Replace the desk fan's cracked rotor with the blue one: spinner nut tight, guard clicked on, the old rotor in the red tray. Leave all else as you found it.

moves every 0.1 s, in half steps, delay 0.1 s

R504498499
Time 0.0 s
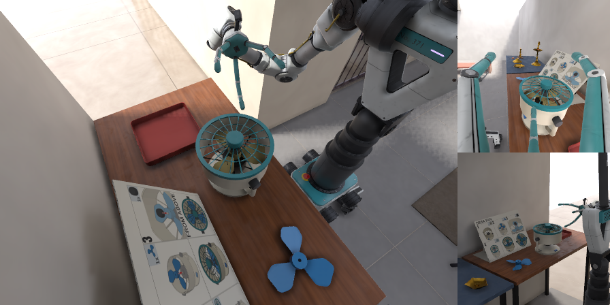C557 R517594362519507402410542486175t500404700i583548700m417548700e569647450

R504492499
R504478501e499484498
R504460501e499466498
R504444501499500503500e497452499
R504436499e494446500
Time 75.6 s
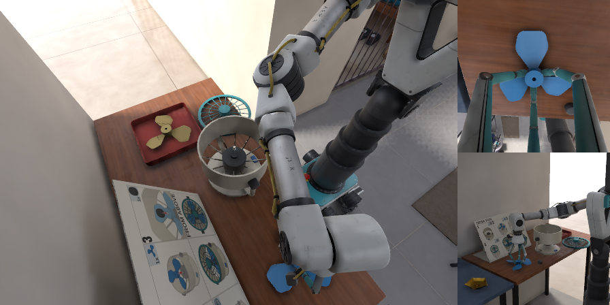C557 R550658260500600500492500600032t500478698i520512699m481511699e535580348

R495442508500480500500
R488422519500476500500
R481404535500472500500
R474394546500470500500
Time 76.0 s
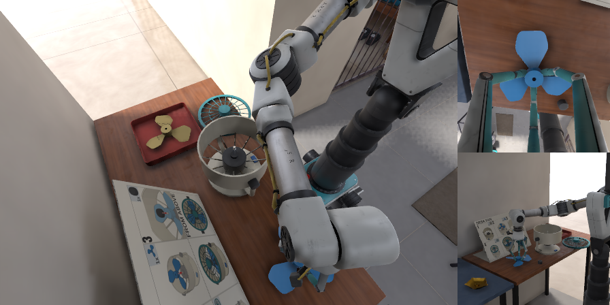C557 R549647262500600500480500598032t500478698i520511699m481511699e529575351

R467392557500468500500
R463392562502468499500
R460394566502470499500
R459398568502470499500e448436555
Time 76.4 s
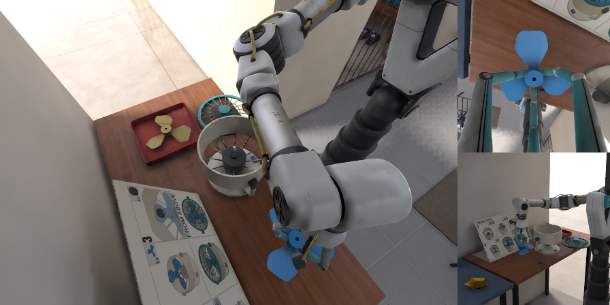C557 R543631271500600499464500593032t500478698i520511699m481511699e522568357

R456406573502470499500e445422565
R453414581503468501500e445420577
R447428589502470499500e450438586
R444440597502470499500e456454597
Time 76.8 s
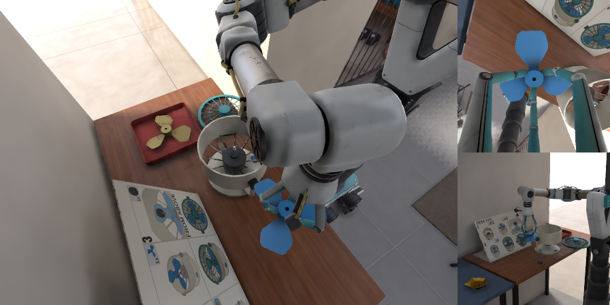C557 R535614284500600499447500585032t500478698i520511699m482511699e512556369

R441452602502470499500e461452604
R440462605502468499500e466456612
R440472605502468499500
R439482607502470499500
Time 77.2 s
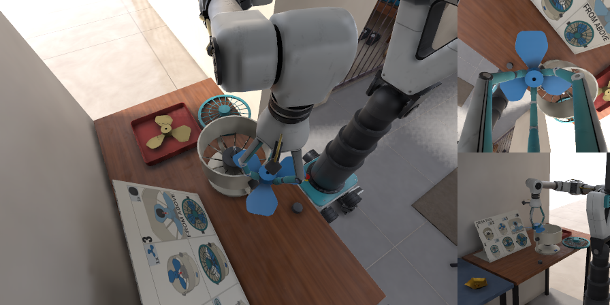C557 R525605302499600500432500573032t500478698i520511699m482511699e505547387

R438498605502470499500
R440514605500470500500
R450534591500470500500
R460548572502470499500
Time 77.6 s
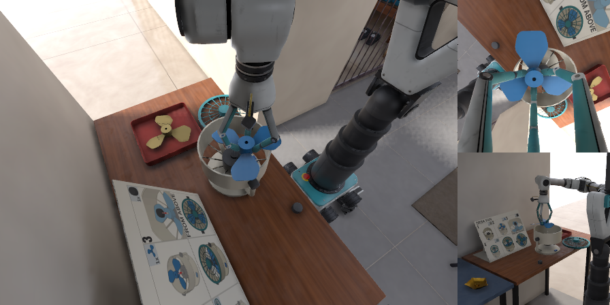C557 R512605323500600499418500557032t500478698i520511699m482511699e503547413

R475548543503474501500
R488538519503480501500
R498522505
hold
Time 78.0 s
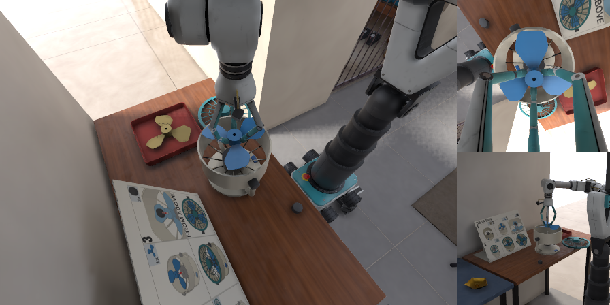C557 R508613331500600500410500544032t500478698i520511699m482511699e503550419

R504500499500498500500
hold
hold
R504498501
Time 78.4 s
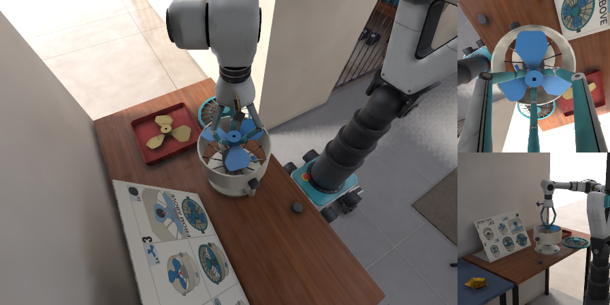C557 R508614331500600500410500543032t500478698i520511699m482511699e503550419

R504502501
R504508501
R504510501
R504512501
R503512501
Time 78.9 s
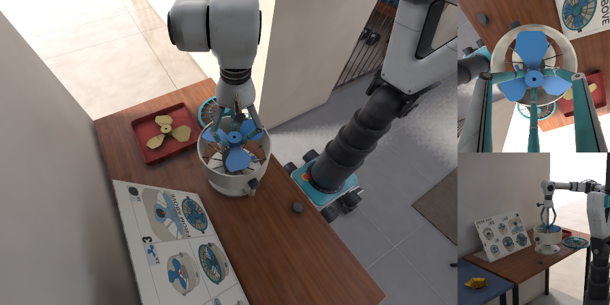C557 R508616331500600500410500543032t500478698i520511699m482511699e503551419

R503512501
R502510499
R504510499
R504510499t500517495i475484490m524488491
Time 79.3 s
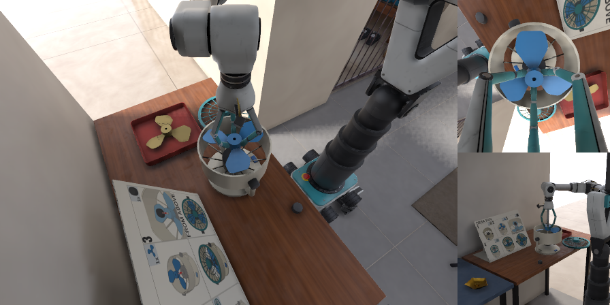C557 R508618331500600500410500543032t500478698i520511699m482511699e504552419

R504512499
R504510499
R502508499
R502504499
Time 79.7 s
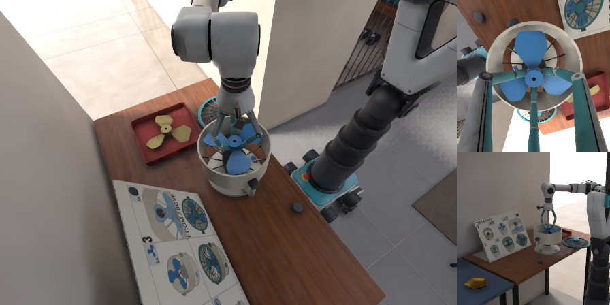C557 R508620331500600500410500543032t500478698i521511699m482511699e504553419

R503504501
R504506499
R504510499
R504512499
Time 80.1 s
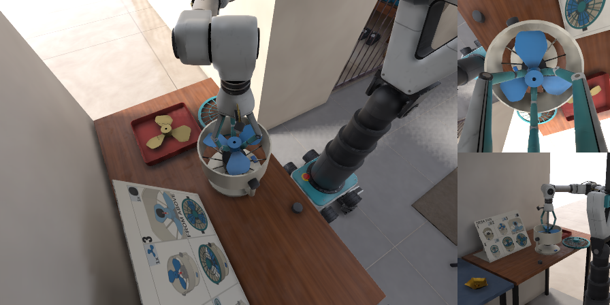C557 R508622331500600500410500543032t500478698i521511699m482511699e504553419

R502512499i474485490m523486491
R502510499
R502512499
R502498499
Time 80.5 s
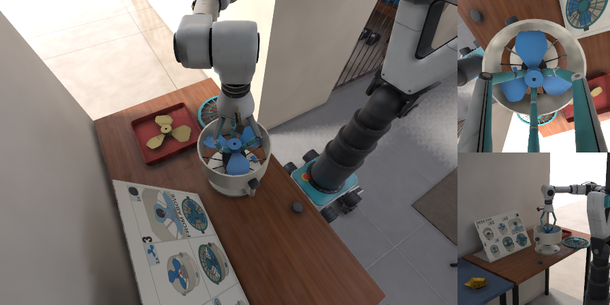C557 R508623331500600500410500543032t500478698i520511699m482511699e504554419

hold
hold
hold
hold
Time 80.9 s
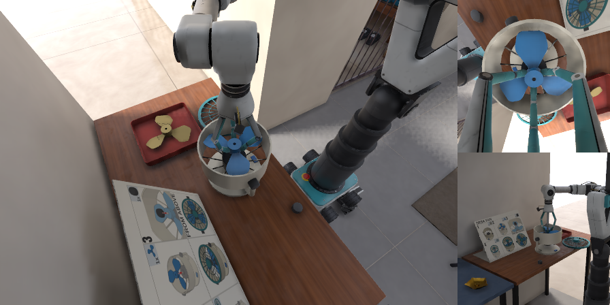C557 R508623331500600500410500543032t500477698i520511699m482511699e504554419

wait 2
R504502499
R504506499
R504512501
R504516501
R502520499
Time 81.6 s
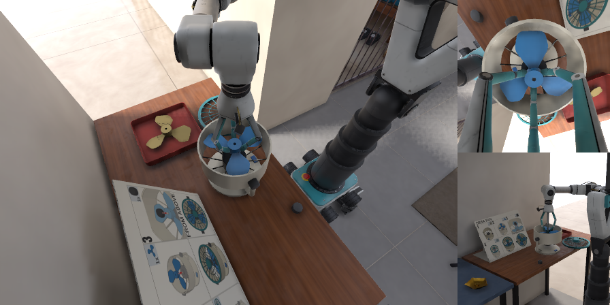C557 R508624331500600500410500543032t500478698i520511698m482511699e504554420

R502524499
R504516499
R504510501
R504510501
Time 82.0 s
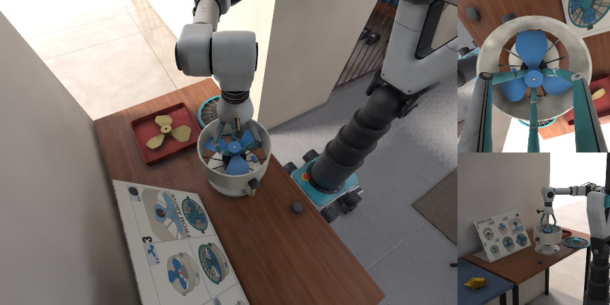C557 R508628331500600500410500543032t500478698i521511699m482511699e504556420

R504512499
R504512499
R504510499
R504510499
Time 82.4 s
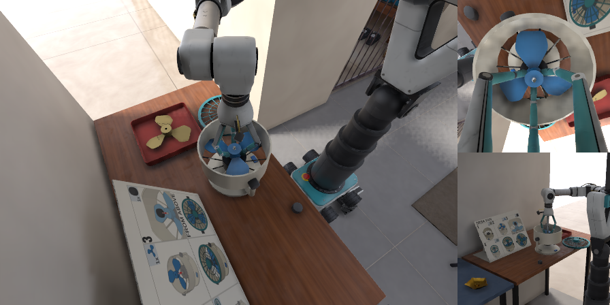C557 R508630331500600500410500543032t500478698i520511699m482511699e504557420

R504508499
R504508499
hold
hold
Rt501512497i482489493m517491494
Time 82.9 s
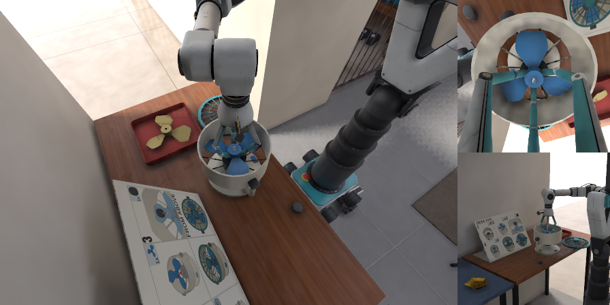C557 R508630331500600500410500543032t500478698i520511699m481511699e504557420

R502506499t500503500i495497499m505497499
R502504499t500499500i501500500m499500500
Rt500499500i501500500m499500500
R504500499t500498500i501501500m499501500
R504492501t500498500i502501500m499501500
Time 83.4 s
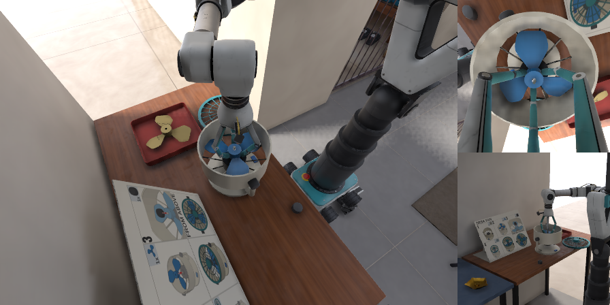C557 R508631331500600500410500543036t500475699i522512699m479511699e505558420

R504480501t500493500i505503500m493505500
R503468501498498501500t500493500i507504500m492505500
R504448501489490506500t500494501i505503501
R510430503478480510500
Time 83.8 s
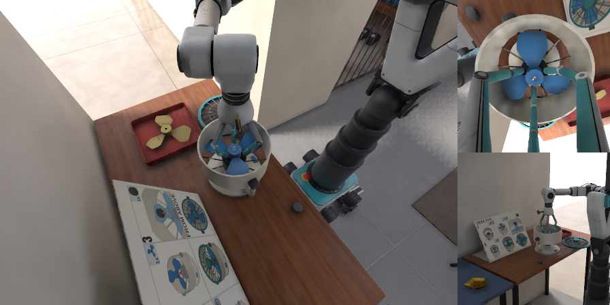C557 R508627331499600498409500541053t500467699i529516699m471516699e504556421

R533416498471472515500
R561416493469468515500
R589428481470468517500
R604446475471468519500
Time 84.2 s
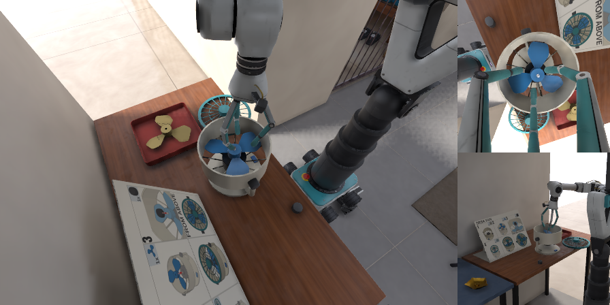C557 R514614329492598482404498527055t500466700i530517700m471517699e505552428

R616468473471470519500
R619486472471470521500
R621506471471470521500
R617524470472472523500
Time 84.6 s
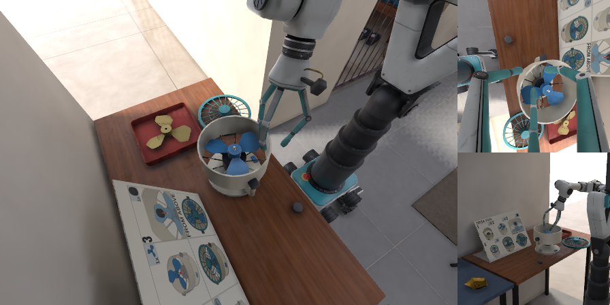C557 R535609322484591461401486508055t500466700i530517700m471517699e505553428

R606550470473472525500
R596570472475472526500e506560464
R579588471484468527500e509564461
R563596473497466527500
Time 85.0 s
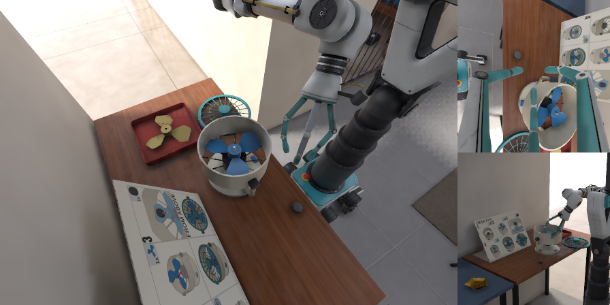C557 R550617317479582446404473496055t500466700i530517700m471517699e505560421

R542596476505464526500
R527590480510462526500
R516572486510462526500
R509554490509464524500
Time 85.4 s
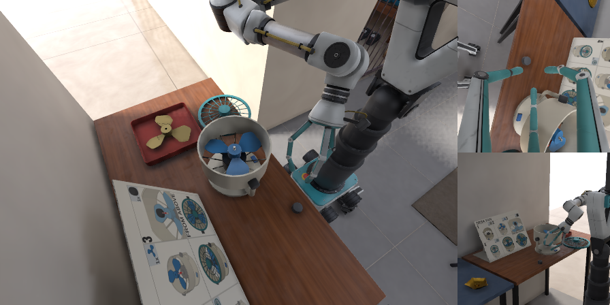C557 R557635312479580443414457471055t500466700i530517700m471517699e507570412

R506530494506476517500
R503512497503488509500
R502502499
hold
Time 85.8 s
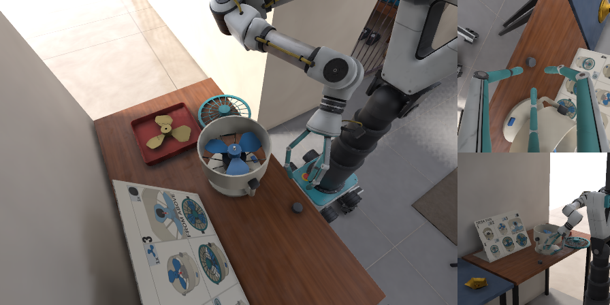C557 R558639311479579443422451461055t500466700i530517700m471517699e507570410

hold
hold
R501500491513494500500t500503500i497499500m502499501
R500500481525490499500i496498499m502499500
R497504467533486498500t500509498i488493497m511494498
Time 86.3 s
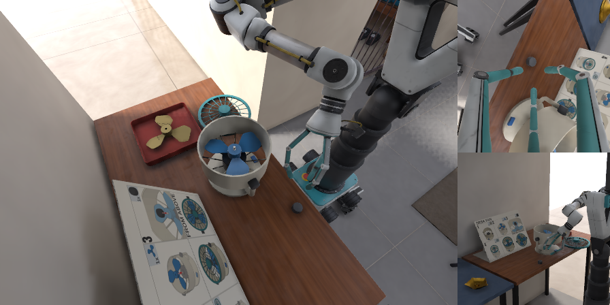C557 R558640311480582446422453458052t500468700i528516700m472516700e506568407

R497510456537484495500t500501500i499499500m501499500
R497516452537482495500t500507498i492495498m509495498
R496522448536482493500t500498501i504503501m497502501
R497530450536482493500
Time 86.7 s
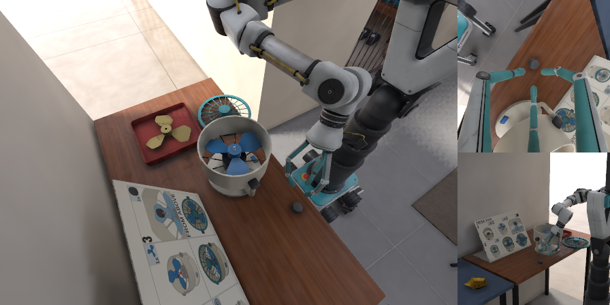C557 R557642306485591461426464444039t500473699i522512698m478513699e506564396

R496538455536482493500
R496544461533482492500i502501501
R497548469533482492500
R499548479533482490500
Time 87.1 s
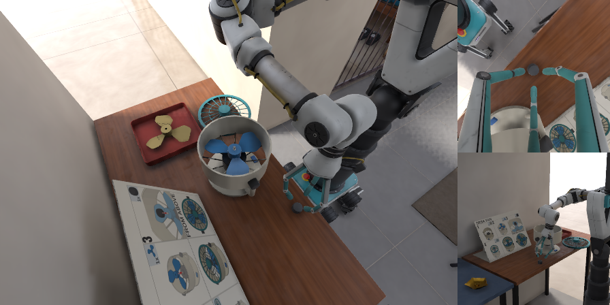C557 R556650298494598483432483428045t500471699i525515699m475515699e509563379

R501544485531482491500
R501534491521488492500
R502524495
R502514499
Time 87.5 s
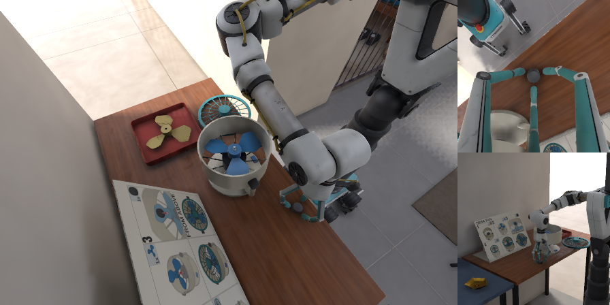C557 R556658297500600499439499421045t500471699i525515700m475515699e513566373

hold
hold
hold
Rt500503500i497498500m502499500
Rt500508500i493495500m507496500
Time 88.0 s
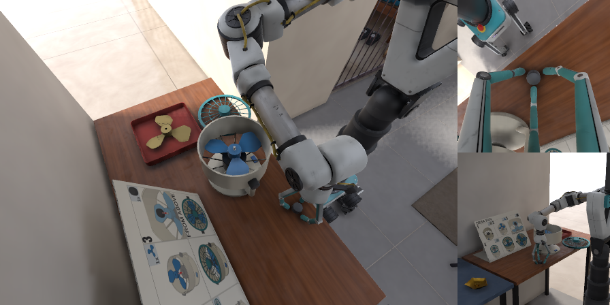C557 R556660297500600500439500421045t500471699i525515700m475515699e513567372

Rt500511500i490494500m510494500
Rt500504499i495497499m505497499
Rt500501500i499499500m501500500
Rt500505499i494497498m506497498
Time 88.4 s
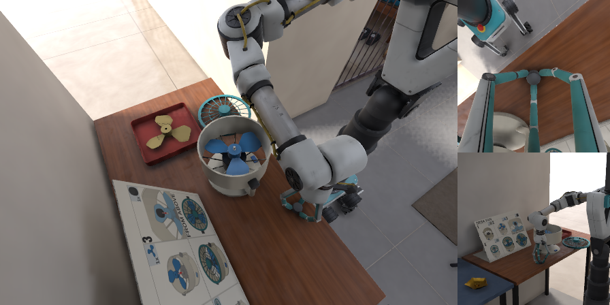C557 R556660297500600499439500421029t500479699i518510700m482511699e513567372

Rt500511497i487493496m512493496
Rt500514495i481490493m518489493
Rt500513496
hold
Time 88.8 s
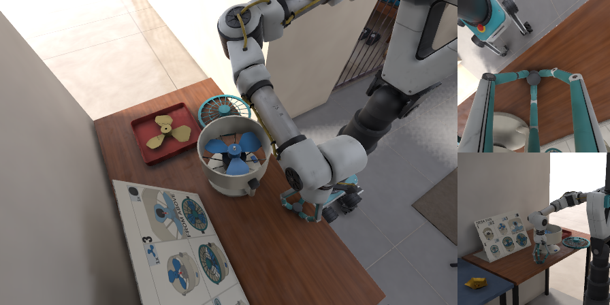C557 R556660297500600499439500421025t500482698i516510699m483510699e513567372

Ri483490494
hold
hold
R502484499500496500500
R500468500
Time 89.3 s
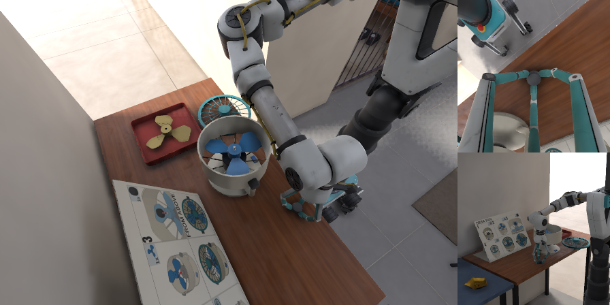C557 R556659297500600499439500421025t500482698i516510699m483510699e513567372

R495444504500492500500
R488426509500492500500
R478406515500490500500
R467396520500490500500
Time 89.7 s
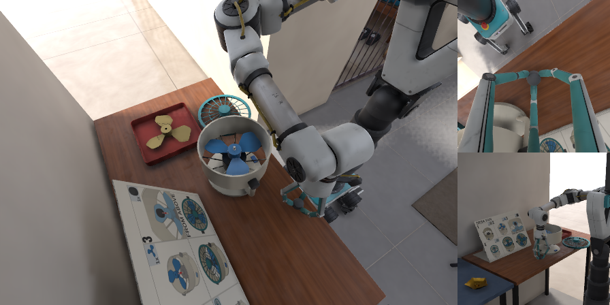C557 R554647298500600499443499418025t500482698i516510699m483510699e510560375

R460392525503490501500
R455392527503490501500
R451394530502490499500
R446398534500488500500
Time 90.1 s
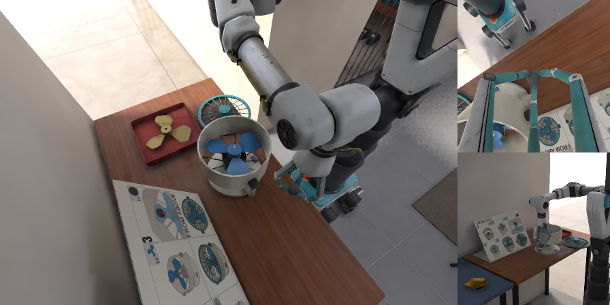C557 R546629303500600499449500414025t500482698i516510699m483510699e506549382

R440404541500488500500
R433414545500490500500
R424428553502490499500
R417446560502490499500
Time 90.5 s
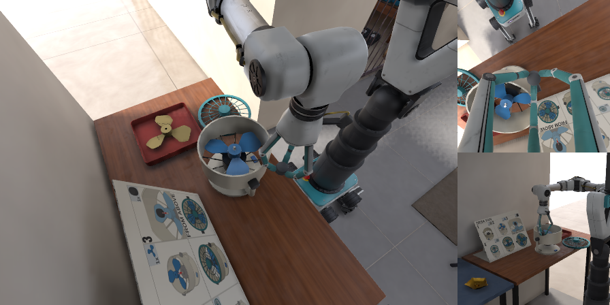C557 R534613311501600499455499411025t500482698i516510699m483510699e503541395

R411462566503490501500
R410478569501490502500
R410502569501490502500
R414522563501490502500e503508584
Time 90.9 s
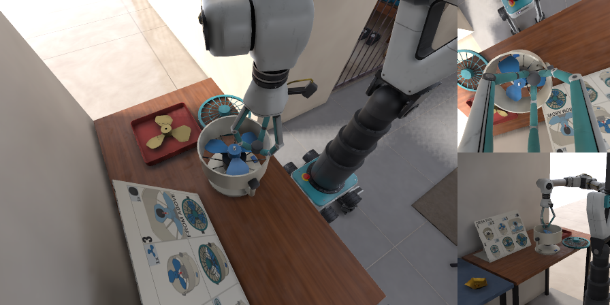C557 R518609323500600499461499408025t500482698i516510699m483510699e502539411

R431544551502490499500e504516564
R453552534503490501500
R479550518503490501500t500511497i483491494m519490493
R494536506501492502500
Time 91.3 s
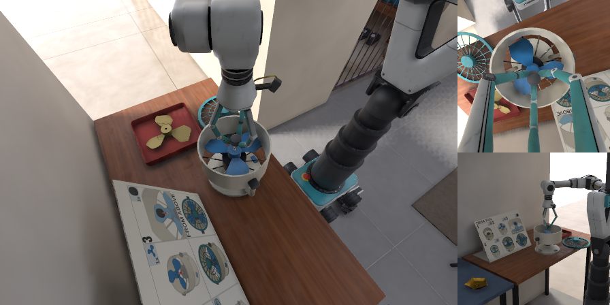C557 R508616331501600500466500406025t500482698i516510699m483510699e503541419

R503520501
hold
R502500499
hold
